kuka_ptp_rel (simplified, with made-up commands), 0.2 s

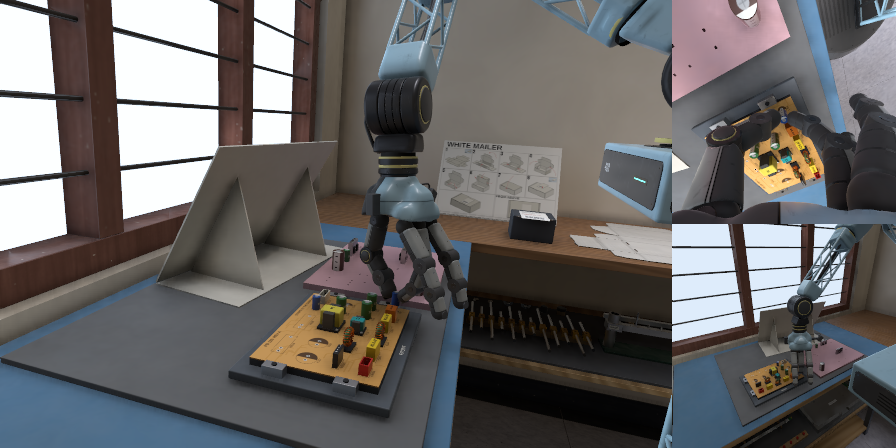R joints 26 53 52 132 -70 37 -73, 474 165 74, -9 6 -99, -90 43 11, 7, tips 0 -16 175, 30 94 176, 0 14 178, -30 97 176. Torso joints 598. Base. Camera 346 827 330, 33 -92 -23, -94 -35 6

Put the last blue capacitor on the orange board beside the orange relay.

PTP_REL {A1 -0.12, A2 0.09, A3 -0.15, A4 -0.04, A5 -0.15, A6 -0.07, A7 0.12}
GRIP(0.0)
